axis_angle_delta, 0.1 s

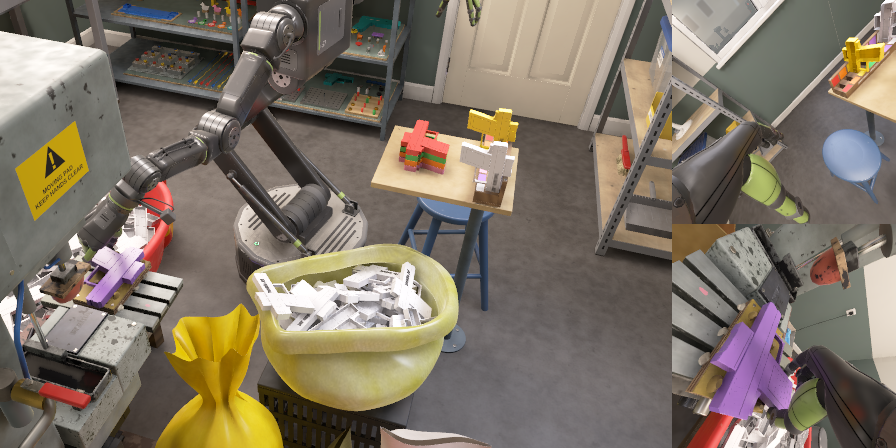R 8 -886 43, -42 1 -91, -2 -100 0, 30, tips 16 15 124, 16 76 125, 6 45 62, -10 43 56, -22 42 51. L 364 338 262, 0 0 -100, -100 0 0, 96, tips 15 12 123, 21 -106 124, 4 -106 125, -13 -107 122, -28 -104 102. Base. Camera 899 -1493 975, -34 68 -65, 88 48 4

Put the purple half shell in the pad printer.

right position: 0.0 0.0 0.0; gripper: 3.6; thumb: 0.0 -0.5 0.0; index: 0.1 0.5 0.0; middle: 0.0 -0.1 0.1; ring: 0.0 0.0 0.0; little: 0.1 0.0 0.0
left position: 0.0 0.0 0.0; rotation: -0.68 0.71 -0.19 0.1
base: 0.0 0.0 0.0
